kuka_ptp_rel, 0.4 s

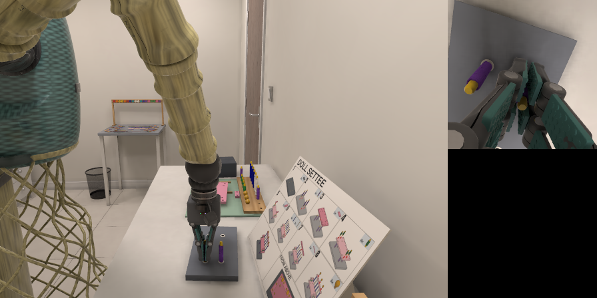R joints 113 53 20 119 -106 -39 -9, 536 -381 50, 0 -1 -100, -96 27 0, 4. Torso joints 820. Base. Camera 412 -1042 493, 25 94 -25, 97 -25 0

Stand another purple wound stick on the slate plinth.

PTP_REL {A1 -0.80, A2 -0.33, A3 0.12, A4 -0.48, A5 -0.35, A6 0.47, A7 0.32}
GRIP(1.2)
